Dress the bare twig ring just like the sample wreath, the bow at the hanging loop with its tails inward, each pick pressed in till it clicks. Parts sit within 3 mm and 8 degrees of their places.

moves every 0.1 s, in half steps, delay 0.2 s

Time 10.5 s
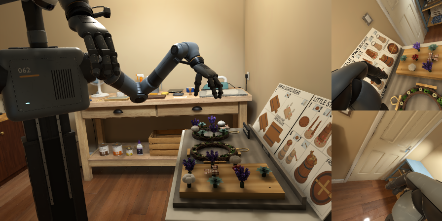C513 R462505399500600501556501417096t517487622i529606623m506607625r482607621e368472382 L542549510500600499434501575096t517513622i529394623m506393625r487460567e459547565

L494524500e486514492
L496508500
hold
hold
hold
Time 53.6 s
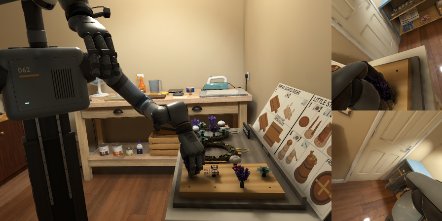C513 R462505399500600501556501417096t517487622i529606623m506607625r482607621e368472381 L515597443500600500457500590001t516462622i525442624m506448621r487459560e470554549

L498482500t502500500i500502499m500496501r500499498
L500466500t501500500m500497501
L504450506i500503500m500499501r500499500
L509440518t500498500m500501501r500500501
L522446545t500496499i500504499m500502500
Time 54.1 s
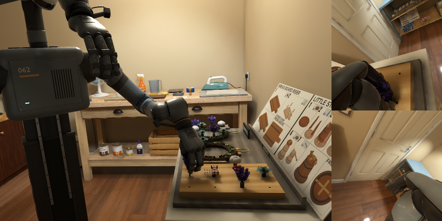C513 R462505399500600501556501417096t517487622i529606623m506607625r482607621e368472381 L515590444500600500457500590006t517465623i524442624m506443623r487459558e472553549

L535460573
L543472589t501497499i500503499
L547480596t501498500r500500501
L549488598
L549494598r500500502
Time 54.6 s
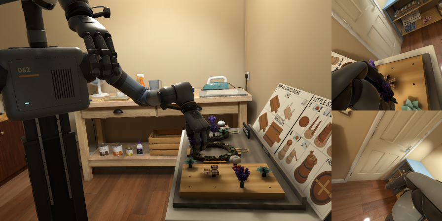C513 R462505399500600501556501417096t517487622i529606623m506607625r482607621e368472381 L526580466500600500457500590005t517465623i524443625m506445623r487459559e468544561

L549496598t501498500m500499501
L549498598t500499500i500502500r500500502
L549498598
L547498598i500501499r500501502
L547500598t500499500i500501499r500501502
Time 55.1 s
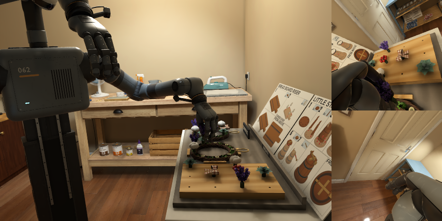C513 R462505399500600501556501417096t517487622i529606623m506607625r482607621e368472381 L540580493500600500456500590006t516466624i524443625m506444624r487459562e462539569

L547500596
L547502592t501500500r500500502
L543504585m500499500
L532506565
L522508545500500500500
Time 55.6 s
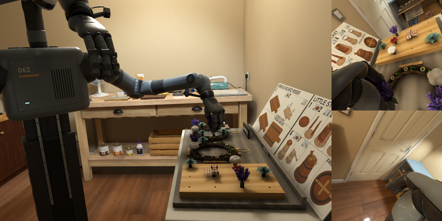C513 R462505399500600501556501417096t517487622i529606623m506607625r482607621e368472381 L551581515500600500456500590007t517466624i524442625m506444624r487460564e461537571

L511504522t500499500
L502500506
Lr500500501
hold
L500504500
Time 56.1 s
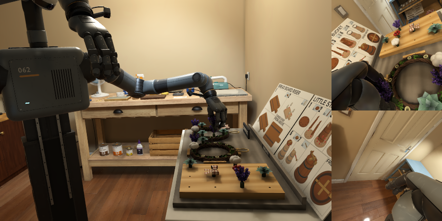C513 R462505399500600501556501417096t517487622i529606623m506607625r482607621e368472381 L554581521500600500456500590007t517466624i524442625m506443624r487460565e462537570

L500518500
L500534500i500501500
L500544500
L500546500
L500538502
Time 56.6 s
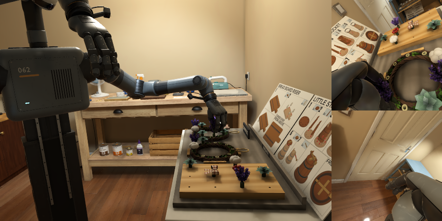C513 R462505399500600501556501417096t517487622i529606623m506607625r482607621e368472381 L554589521500600500457500590007t517466624i524442625m506443624r487459566e462539569

L500528502
L500522500
L500520500
L498512500
hold
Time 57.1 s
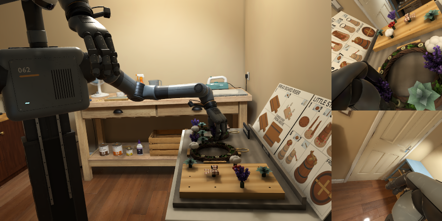C513 R462505399500600501556501417096t517487622i529606623m506607625r482607621e368472381 L555596521500600500456500590007t517466624i524442625m506443624r487459566e462541568

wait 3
Li500501500
Lt500499500i500501500
Lt500501500i500499500m500499500
Lt500502500i500498500m500498500
Lt500503500i500497500m500497500
Lt500504500i500497500m500496500
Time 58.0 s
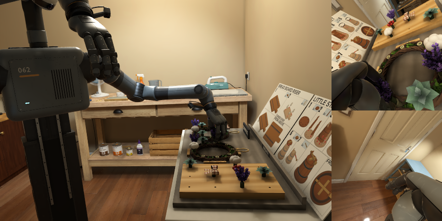C513 R462505399500600501556501417096t517487622i529606623m506607625r482607621e368472381 L554596521500600500456500590010t517468624i525440625m506442624r487459566e461541568

Lt500508500i501492500m500491500
Lt500512499i501487499m500487500r500500501
Lt500514499i501485499m500484500
Lt500509500i501489500m500489500
hold
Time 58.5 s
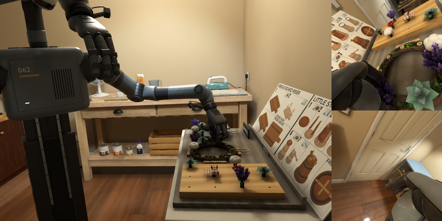C513 R462505399500600501556501417096t517487622i529606623m506607625r482607621e368472381 L554596521500600500456500590036t517480623i526427624m506428624r487460566e461541568

hold
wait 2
L498490500t500503500i500497500m500497500
L494474500
L494458500
L496444500
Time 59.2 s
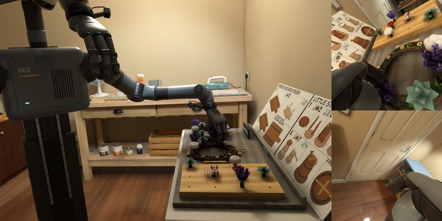C513 R462505399500600501556501417096t517487622i529606623m506607625r482607621e368472381 L554595521500600500456500590049t516486624i527420625m506420624r487459567e461541568

L498440500
L500450498
L500466498t500493500i499505500m500505500
L500482500t500488500i499511500m500511500
Lt500487500i499512500m500512500
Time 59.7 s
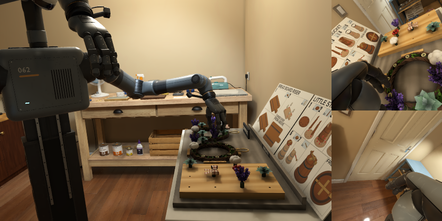C513 R462505399500600501556501417096t517487622i529606623m506607625r482607621e368472381 L553582521500600500456500590051t516487624i527419625m506419624r487459567e461537571

Lt500489500i499513500m500512500
Lt501497499i500503499m500501500
Lt501489497i500506498m500505498r500500498
Lt500497500i500503500m500504500r500501500
Lt500496499i500503500m500503499r500501500
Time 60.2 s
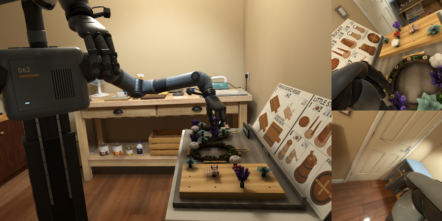C513 R462505399500600501556501417096t517487622i529606623m506607625r482607621e368472381 L553580522500600500456500590023t517472623i525434624m506432624r487459566e461537571

Lt500504501i500498501m500499501r500500501
Lt500501500i500500501m500500501
Lt501491498i500505499m500505499r500499499
Lt500500501i500502500m500501500r500500501
Lt500498500i500504499m500502499r500500501
Lt501487495i499509497m500507497r500500498
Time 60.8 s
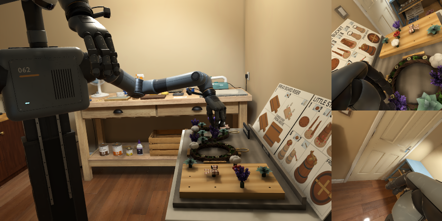C513 R462505399500600501556501417096t517487622i529606623m506607625r482607621e368472381 L554580522500600500456500590011t517466623i525439624m506438624r487460567e461537571

Lt500499501i500502501m500503501r500500499
L498504500t499501502i500501501m500502502r500500501
L498512500t499504503i500501501m500501502r500500502
L498516500t500498501i500505500m500504500r500500501
L498516502t500495500m500505500
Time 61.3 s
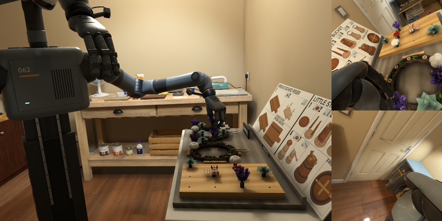C513 R462505399500600501556501417096t517487622i529606623m506607625r482607621e368472381 L553581522500600500456500590005t517464624i524443625m506442625r487460567e461537571

L496520504t500494500i500499500m500505500
L496526506t501491497i500504498m500503498r500500499
L496528506r500500498
Lt501490496i500506499m500504498
Lm500504499r500500498
